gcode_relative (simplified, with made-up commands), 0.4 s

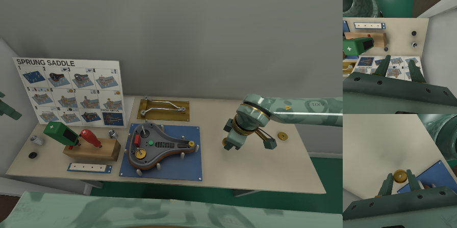R 359 -201 91, 0 -1 -100, -86 50 0, 37. L 344 516 242, 0 -1 -100, 21 98 -1, 50. Base. Camera 123 4 615, 56 4 -83, 6 -100 0

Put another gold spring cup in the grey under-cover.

T1 G91 G1 X10.3 Y92.5 Z18.2 A0.1 B0.1 C7.9 S31.8
T2 G91 G1 X6.0 Y52.8 Z-44.5 A0.1 B-0.1 C11.3 S49.8
